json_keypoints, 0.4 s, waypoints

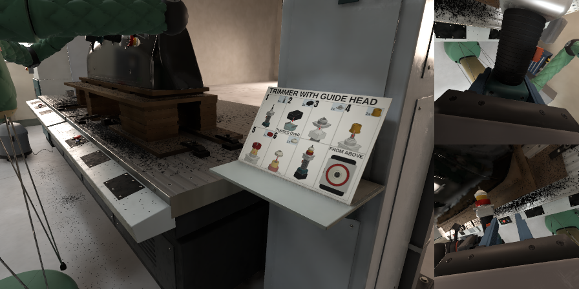R 685 102 662, 26 34 -90, -28 -87 -41, 36. L 618 251 580, -28 -67 -69, 0 -71 70, 64. Base. Camera 43 -1217 461, 65 69 -30, 73 -69 0
{"right": {"points": [654.1, 61.3, 770.7, 692.9, 126.8, 673.7, 677.3, 77.9, 650.8]}, "left": {"points": [651.1, 332.0, 662.2, 617.6, 221.3, 609.4, 617.9, 281.1, 550.5]}, "base": [0.0, 0.0, 0.000]}

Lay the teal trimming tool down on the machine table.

{"right": {"points": [649.5, -68.4, 731.6, 692.3, -16.5, 628.3, 673.2, -66.4, 610.7]}, "left": {"points": [639.5, 191.5, 593.6, 591.3, 104.5, 517.0, 614.7, 160.3, 474.5]}, "base": [0.0, -0.1, -0.001]}
